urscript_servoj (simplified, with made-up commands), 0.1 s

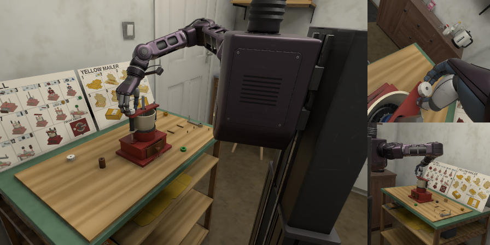R joints 112 64 -126 112 120 -43 -47, 428 -180 219, 0 -1 -100, 22 97 -1, 33, tips 13 16 105, 20 62 105, 5 62 106, -8 34 56, -18 33 50. Torso joints 721. Base. Camera 103 488 523, 17 -88 -43, -98 -22 5
servoj([1.9600, 1.1151, -2.1926, 1.9620, 2.1012, -0.7574, -0.8263])
rq_move(149)
set_thumb([0.013, 0.016, 0.105])
set_index([0.020, 0.062, 0.105])
set_middle([0.005, 0.062, 0.106])
set_ring([-0.008, 0.034, 0.056])
set_little([-0.018, 0.033, 0.050])
set_torso([0.721])
set_base([0.000, 0.000, 0.0000])

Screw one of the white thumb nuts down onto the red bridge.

servoj([1.8261, 1.0022, -2.0409, 1.7590, 2.3127, -1.0918, -1.3826])
set_middle([0.005, 0.063, 0.106])
set_base([0.000, 0.000, -0.0002])
